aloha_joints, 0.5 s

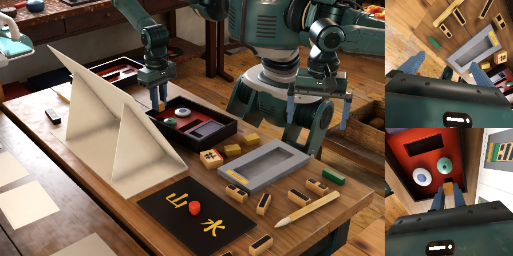R joints 103 34 -112 113 -85 73 -14, 398 -115 68, 0 0 -100, 100 0 0, 21. L joints 107 86 -94 124 -82 101 -113, 333 370 170, 1 0 -100, 47 -88 0, 110. Torso joints 393. Base. Camera 1236 871 745, -60 -61 -51, -70 71 -2
[1.871, 1.503, -1.632, 2.162, -1.425, 1.755, -1.980, 1.00, 1.802, 0.600, -1.947, 1.978, -1.485, 1.277, -0.239, 0.19, 0.393, 0.000, 0.000, 0.000]

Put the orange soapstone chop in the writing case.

[1.869, 1.504, -1.634, 2.163, -1.428, 1.752, -1.981, 1.00, 1.748, 0.577, -2.002, 1.963, -1.562, 1.216, -0.207, 0.00, 0.395, 0.000, 0.000, 0.000]
